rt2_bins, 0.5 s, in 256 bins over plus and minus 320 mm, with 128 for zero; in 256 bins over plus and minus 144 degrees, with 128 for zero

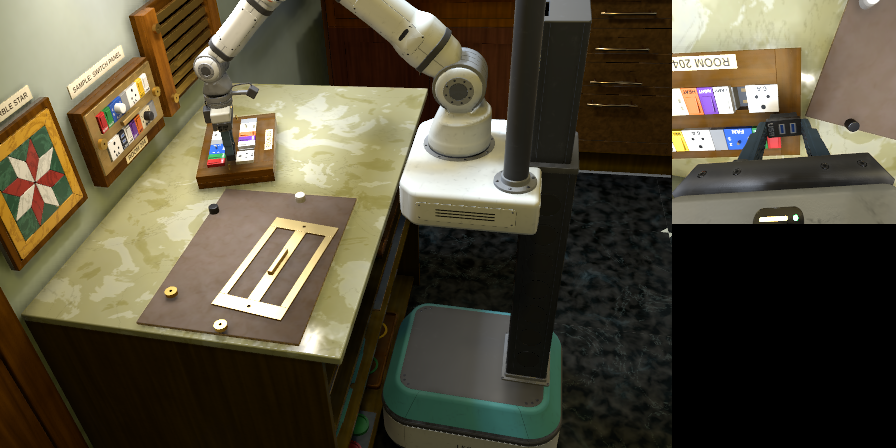R 647 25 109, 0 0 -100, -36 93 0, 46. Base. Camera -88 1347 940, 27 -75 -60, -96 -26 -9

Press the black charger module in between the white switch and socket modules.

0 127 109 128 128 128 80 171 128 128 128
